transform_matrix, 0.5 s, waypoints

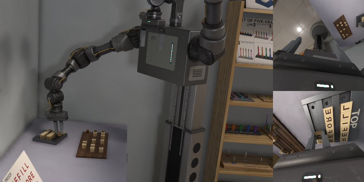R 434 -469 793, -9 12 -99, 59 -79 -15, 21. L 299 104 1378, 0 0 -100, 0 -100 0, 110. Camera 1383 1297 1562, -63 -74 -24, -77 63 8
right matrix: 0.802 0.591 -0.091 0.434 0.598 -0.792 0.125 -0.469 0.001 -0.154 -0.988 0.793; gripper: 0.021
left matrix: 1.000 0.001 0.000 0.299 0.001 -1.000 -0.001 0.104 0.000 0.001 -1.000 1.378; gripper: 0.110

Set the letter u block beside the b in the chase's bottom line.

right matrix: 0.806 0.592 -0.002 0.424 0.592 -0.806 0.004 -0.471 0.001 -0.004 -1.000 0.785; gripper: 0.000
left matrix: 1.000 0.003 0.000 0.299 0.003 -1.000 -0.001 0.105 0.000 0.001 -1.000 1.378
